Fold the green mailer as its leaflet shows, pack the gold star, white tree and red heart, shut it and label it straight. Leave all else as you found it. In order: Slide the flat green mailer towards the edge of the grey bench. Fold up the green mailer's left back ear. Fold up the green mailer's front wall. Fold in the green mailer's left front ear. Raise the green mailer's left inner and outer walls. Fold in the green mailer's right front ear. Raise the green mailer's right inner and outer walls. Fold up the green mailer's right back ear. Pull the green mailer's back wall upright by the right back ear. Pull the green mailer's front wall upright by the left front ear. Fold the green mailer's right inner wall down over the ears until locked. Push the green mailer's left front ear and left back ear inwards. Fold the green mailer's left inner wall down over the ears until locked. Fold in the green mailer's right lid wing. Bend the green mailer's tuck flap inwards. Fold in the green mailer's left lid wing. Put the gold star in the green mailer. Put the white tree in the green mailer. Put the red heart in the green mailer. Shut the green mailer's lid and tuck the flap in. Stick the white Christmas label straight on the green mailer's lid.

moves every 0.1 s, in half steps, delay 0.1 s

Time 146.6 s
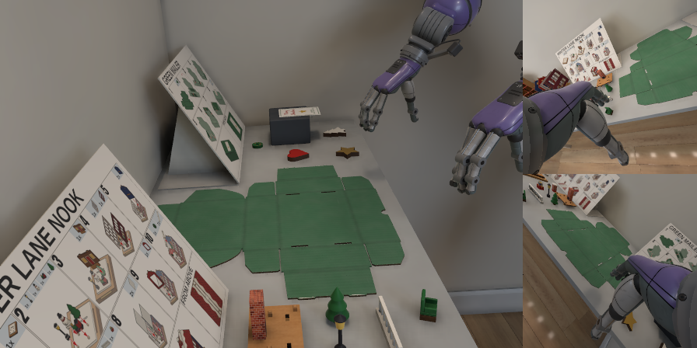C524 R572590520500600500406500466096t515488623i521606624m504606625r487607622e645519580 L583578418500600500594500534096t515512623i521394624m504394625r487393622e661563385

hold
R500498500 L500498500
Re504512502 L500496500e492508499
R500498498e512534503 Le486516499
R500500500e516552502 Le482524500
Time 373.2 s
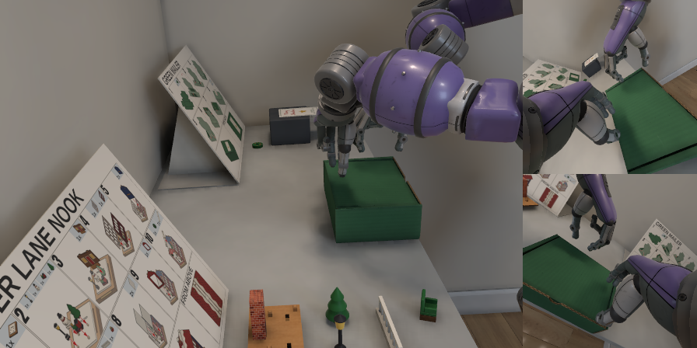C524 R558592494491600503401491504061t515508624i524584626m506584626r490540566e608541564 L535590463500600501504501400031t515476624i524431626m506430625r490460566e592550397

R490488600506502520500r500500501e572478562 L514490492500502496500t500499500i500501500m500501500r500499500
R490490602508502520500i500501500e578476562 L508496496t500494499i500504499m500504499r500500499
R490490604508502520500e580476552 Lt499504501i500498500m500499501r500500501
R490490606506502522500e582472546
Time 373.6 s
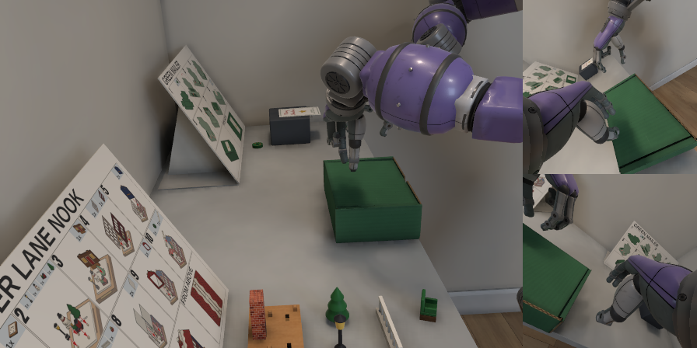C524 R556590515477597508403476505061t515509625i524585626m506584626r490540566e623537578 L539587461503600501502500400024t516472624i524433625m506432625r490459565e593549394

R490488606506504524500 Lr500500501
R492490606506504522500
R490488606508502522500
R488488606508502522500
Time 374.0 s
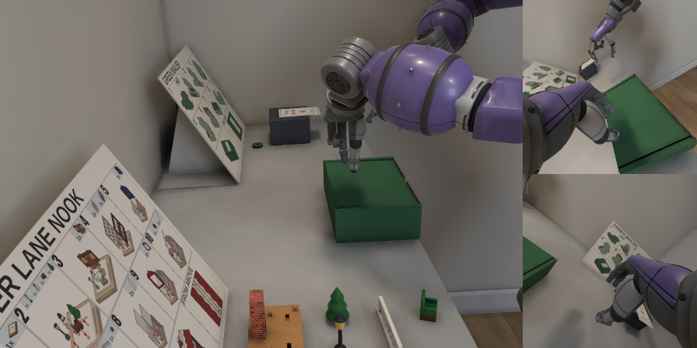C524 R553587537462591513408461505061t515509625i524585626m506584626r490540566e640531586 L539587461503600501502501400028t515475624i524431625m506431625r490459566e593549394

R488490608506502522500
R490490608506502522500
R490490608506504524500
R490490604508504524500
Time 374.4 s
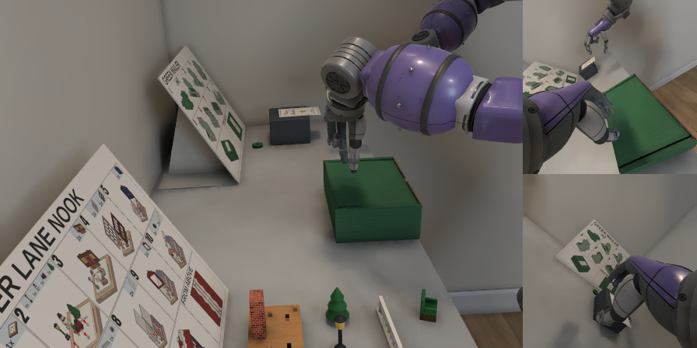C524 R550585560448584518415447504061t515509625i524585626m506584626r490540566e652526590 L539587461503600501502501400028t515475624i524431625m506431625r490459566e593549394

R490490606508502522500
R490492598506502520500
R492492580504502518500
R494494558504502514500
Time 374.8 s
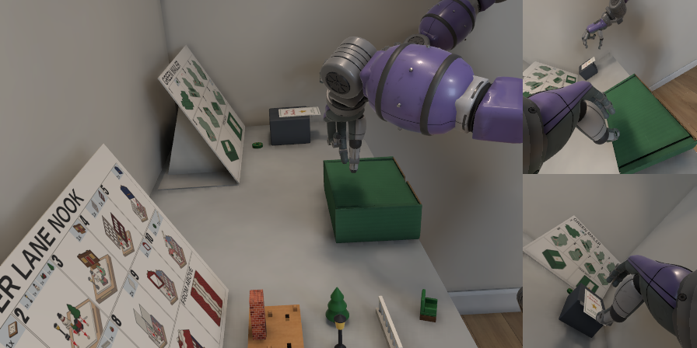C524 R548582581436574523425434503061t515509625i524585626m506584626r490540566e657523590 L539587461503600501502501400028t515475624i524431625m506431625r490459566e593549394

R496496536
hold
R498500504500500502500
hold
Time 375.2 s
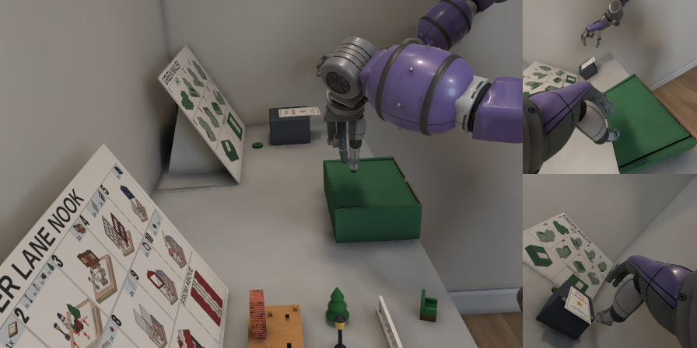C524 R547581590432569525429430502061t515509625i524585626m506584626r490540566e657523590 L539587461503600501502501400028t515475624i524431625m506431625r490459566e593549394

R500500500
R500504500500502502500t500501500i500498500m500497500
R498526500502502512500t500503500i500496500m500495500
R496552498502500524500i500496500m500495500
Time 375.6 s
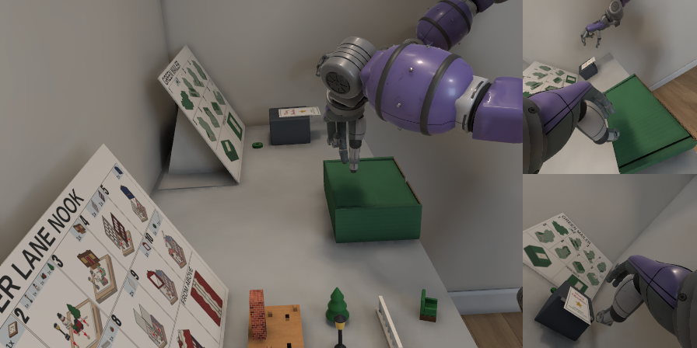C524 R547582590431568525430429502061t515509625i524584626m506584626r490540566e657524590 L539587461503600501502500400028t515475624i524431625m506431625r490459566e593549394

R494566496500498532500t500504500i500495500m500494500
R494566496500498532500t500503500i500495500m500494500e438566480
R492564496500500532500t500504500i500495500m500494500
R486552496502500528500t500504500i500494500m500494500
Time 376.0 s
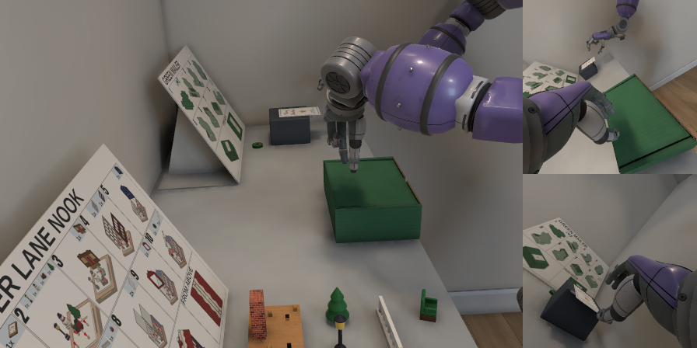C524 R545593590419553525445416501050t515513625i524578626m506576626r490540566e647535588 L539587461503600501502500400028t515475624i524431625m506431625r490459566e593549394

R480540496500500518500t500504500i500494500m500494500
R474520498t500505500i500494500m500494500
R470508500500502502500t500505500i500494500m500494500
R472502502t500506500i500494500m500494500
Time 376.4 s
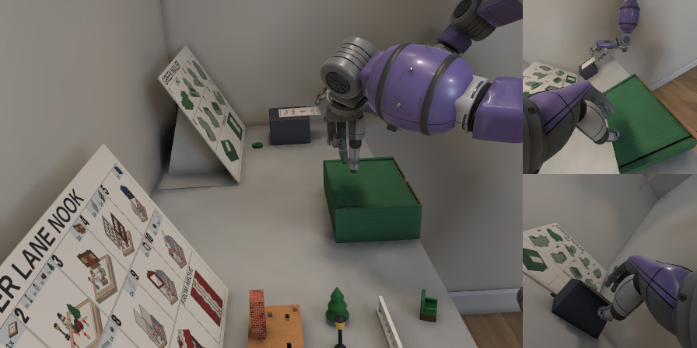C524 R541601589412541524458409501038t515517625i524571626m506569626r490540566e638546582 L539587461503600501502500400028t515475624i524431625m506431625r490459566e593549394

R474500502t500506500i500494500m500494500
R480500502t500506500i500494500m500494500
Rt500506500i500494500m500494500
R498500500t499506500i500494500m500494500
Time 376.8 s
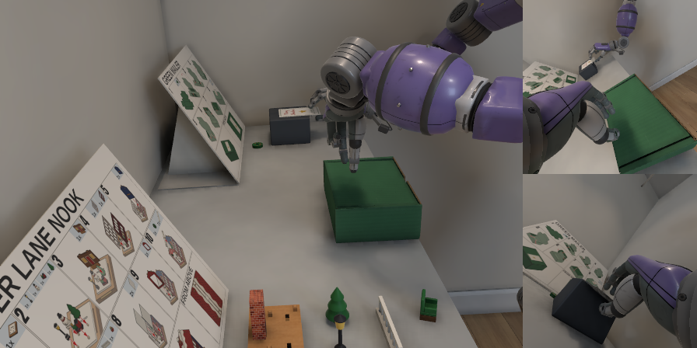C524 R536601589412541525458409501023t516524625i524564626m506561626r490540566e635548580 L539587461503600501502500400028t515475624i524431625m506431625r490459566e593549394

Rt499506499i500494499m500494499
Rt500506499i500494499m500494499
Rt500506500i500494500m500495500
hold
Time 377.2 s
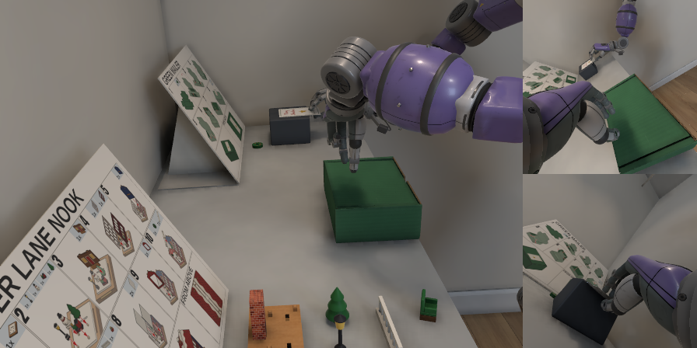C524 R535601589412541525458409501009t515531624i524556625m506554625r490540566e635548580 L539587461503600501502501400028t515475624i524431625m506431625r490459566e593549394

Rt500504500i500496500m501500500
Rt500506500i500499500
Rt500506500
R500500500t500501499i499497499m500499499
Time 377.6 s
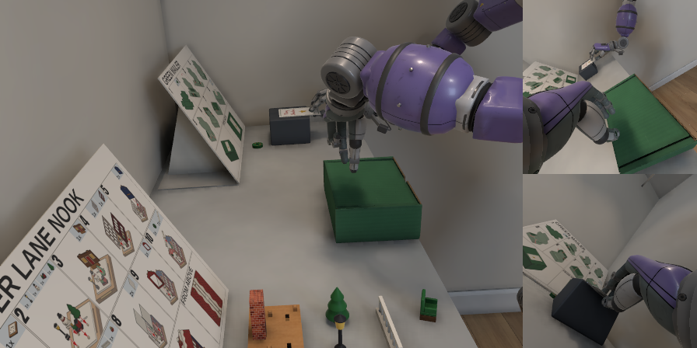C524 R535601589412541525458409501002t515536625i524553626m507552626r490540566e635548580 L539587461503600501502501400028t515475624i524431625m506431625r490459566e593549394

R498492500t500505498i498494498m499495498r500500499
R498482500t501510496i498491497m499493497r500500497
R498468500t502514495i498491497m499493497
R498456500i498493497r500500497
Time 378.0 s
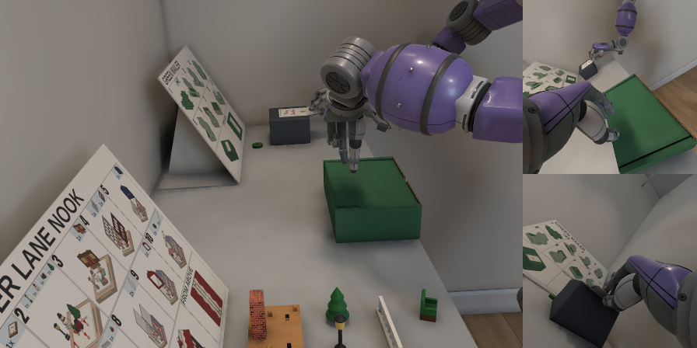C524 R535599589412541525458409501000t515538624i524551625m506550625r490540565e636547581 L539587461503600501502500400028t515475624i524431625m506431625r490459566e593549394

R500446500t501514495m499493497r500500497
R502440500r500500497
R504438498r500500497
R506434494r500500497
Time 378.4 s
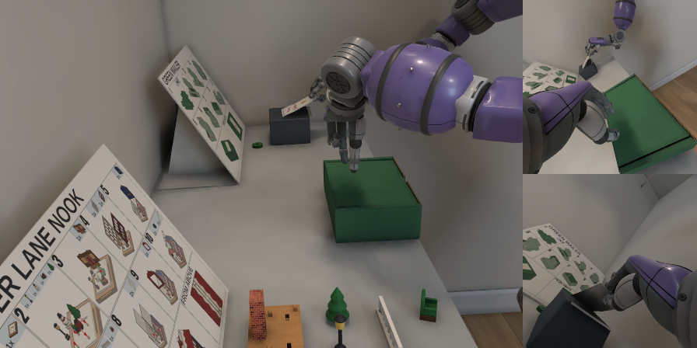C524 R535589589412541525458409501000t515539624i523550625m506550625r490540561e640540584 L539587461503600501502501400028t515475624i524431625m506431625r490459566e593549394

R508444474
R506456458r500501497
R504476466
R502492486
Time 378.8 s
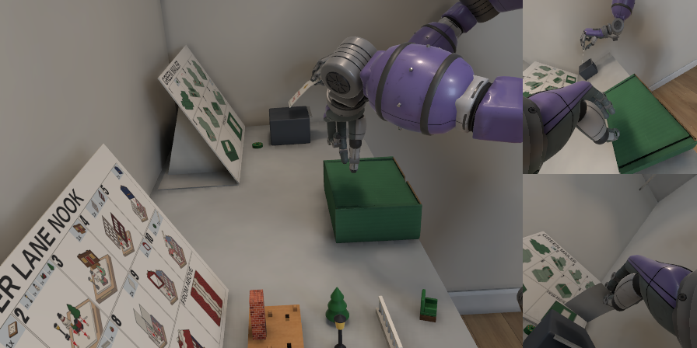C524 R536577585412541525458409501000t515539624i523550625m506550625r490541558e645534587 L539587461503600501502501400028t515475624i524431625m506431625r490459566e593549394

R500500498500500502500r500501499
hold
hold
R502492470
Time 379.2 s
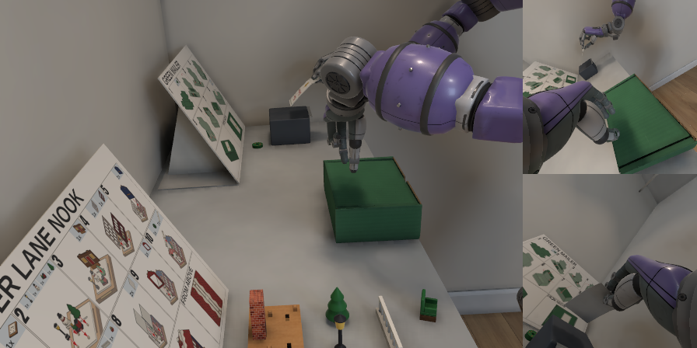C524 R537576583412540525458409501000t515539624i523550625m506550625r490542556e645534587 L539587461503600501502500400028t515475624i524431625m506431625r490459566e593549394

R506486440e494494500
R508484420498500502500 L500500500
R508486416
R510492406
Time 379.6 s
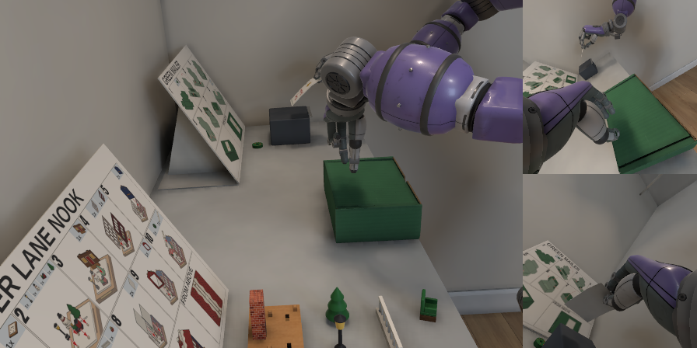C524 R538574573412540525459409502000t515539624i523550625m506550625r490542556e644533587 L539588461503600501502500400028t515475624i524431625m506431625r490459566e593549394

R512494404
R512498398
R512500396498500500500e458530478
R514502394e450536470
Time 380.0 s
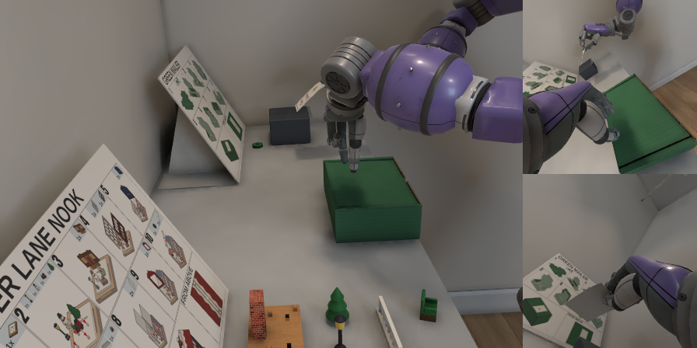C524 R540573553412540525459409502000t515539624i523550625m506550625r490542556e639538585 L539587461503600501502500400028t515475624i524431625m506431625r490459566e593549394

R514504394e448540466
R516506394e448548458
R514504394498502502500e446550452
R514506396e446550444
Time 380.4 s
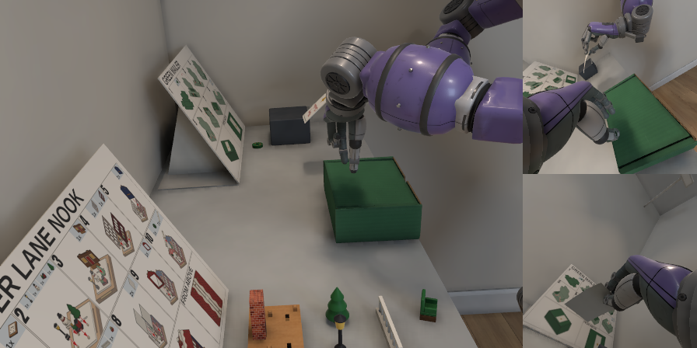C524 R543573531412540525459409503000t515539624i523550625m506550625r490542556e629546578 L539588461503600500502500400028t515475624i524431625m506431625r490459566e593549394

R514508398498500500500e448550440
R516508398t500513496i499494498m500493496r500501500e452550434
R516508400e456548428
R514508402e464550424
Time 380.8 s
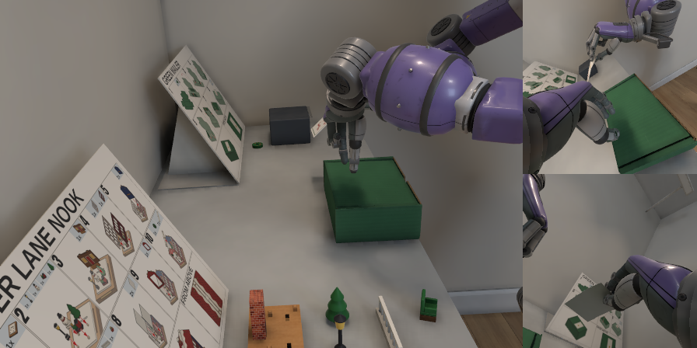C524 R546575509412540525460409505000t515539624i523550625m506550625r490543556e618557566 L539588461504600500502500400028t515475624i524431625m506431625r490459566e593549394

R514510410e484558426
R512508420498500500500e502562432
R512508424e512564432
R510512432e514556436
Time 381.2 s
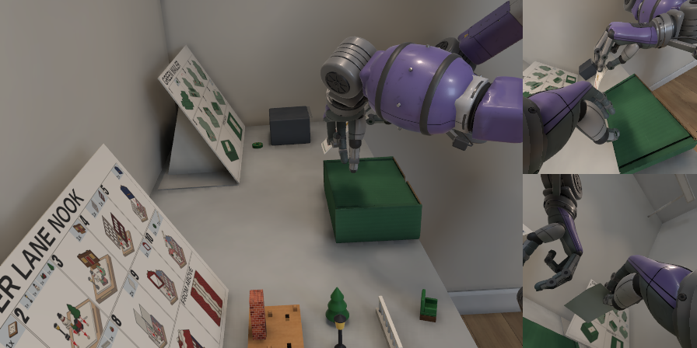C524 R549576490412540525460409505000t515539624i524550625m507550625r490543556e614568550 L539587461503600501502500400028t515475624i524431625m506431625r490459566e593549394

R512516440500500500500
R514530456e516536456
R514544478e530534474
R514548494
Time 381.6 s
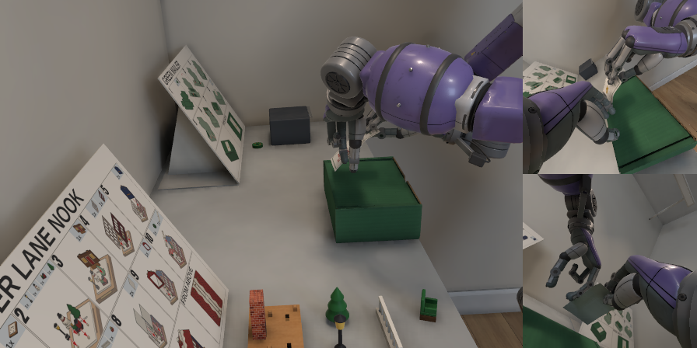C524 R552580477412540525460409506000t515539624i524550625m507550625r490543556e617578539 L539587461503600501502500400028t515475624i524431625m506431625r490459566e593549394

R516542500
R518538500
R518532500
R518530500
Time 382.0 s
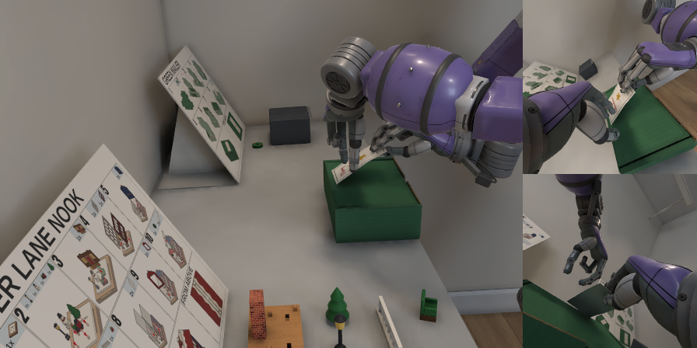C524 R555589477412540525460409506000t515539624i524550625m507550625r490543556e622582537 L539587461503600501502500400028t515475624i524431625m506431625r490459566e593549394

R516524498
R514522498
R512518500
R508512500
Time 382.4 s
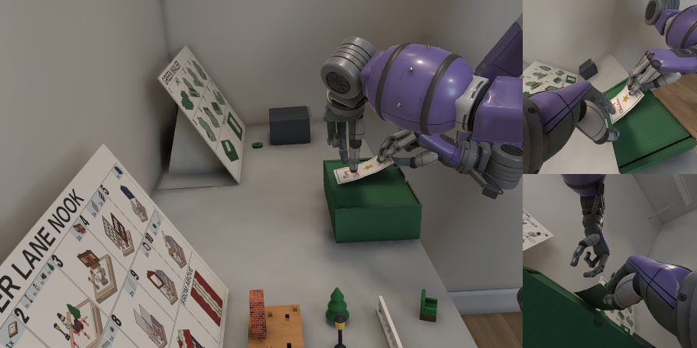C524 R558595476412540525460409506000t515539624i524550625m507550625r490543556e625584536 L539587461503600501502500400028t515475624i524431625m506431625r490459566e593549394

hold
hold
hold
R498500502 L500512520
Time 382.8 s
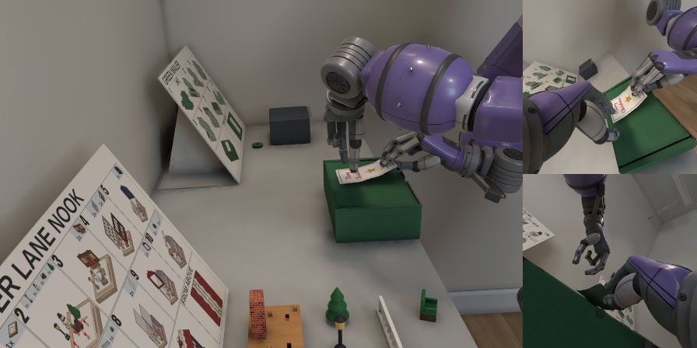C524 R559596476412540525460409506000t515539624i524550625m507550625r490543556e626585536 L539587461503600501502501400028t515475624i524431625m506431625r490459566e593549394

L498522542
L500528554
L498528550
L500530546
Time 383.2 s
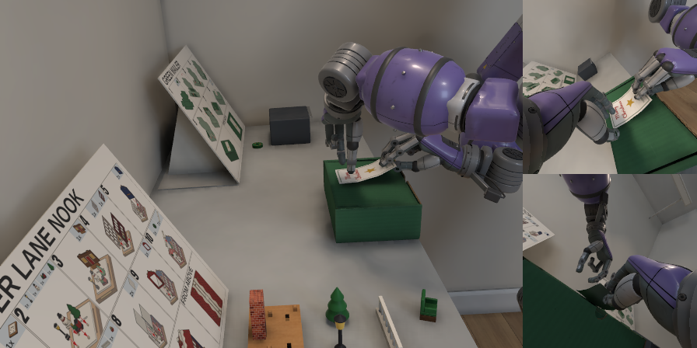C524 R559596477412540525460409506000t515539624i524550625m507550625r490543556e626585536 L539591468504600500502500400028t515475624i524431625m506431625r490459566e592550399

L500530542
L500528532
L500524518
L500520506
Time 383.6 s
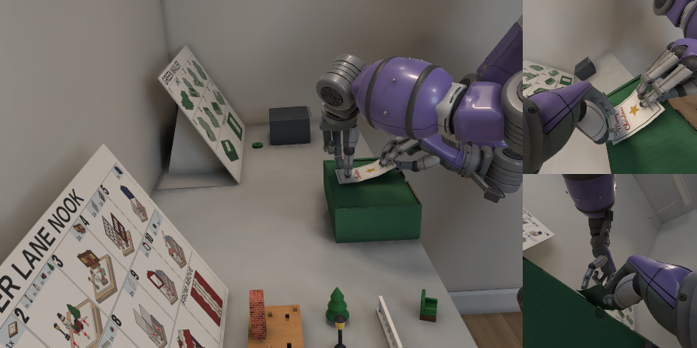C524 R559596477412540525460409506000t515539624i524550625m507550625r490543556e626585536 L539597477504600500502500400028t515475624i524431625m506431625r490459566e592552407

L500516502
L500510500
hold
hold
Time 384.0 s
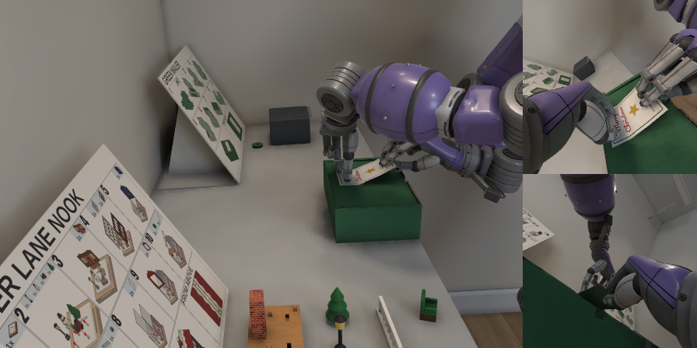C524 R559596477412540525460409506000t515539624i524550625m507550625r490543556e625585536 L539600478503600501502501400029t515475624i524431625m506432625r490459566e592553408

Rt500507498i499498499m499496498
Rt500499500i500499500m500499500
Ri500501500m500501500
Rt500498500i500502500m500502500
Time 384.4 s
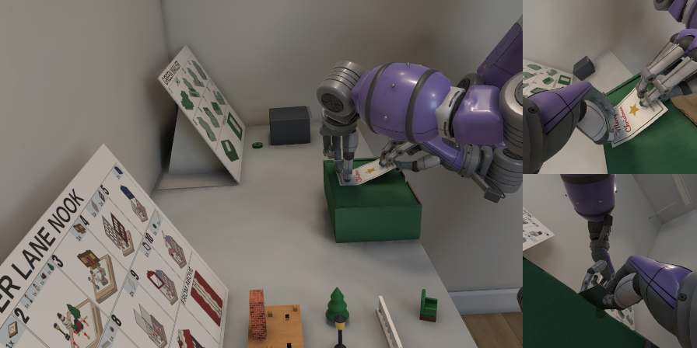C524 R559596477412540525460409506000t515538625i524551626m507551626r490543556e625585536 L539600478503600500502500400029t515475624i524431625m506432625r490459566e592553408

Rt500498500i500503500m500503500
Rt500497500i500504500m500503500 Lm500498500
Rt500491500i500510500m500510500r500498504 Lm501498501
Rt500490500i500510500m500510500r500499505
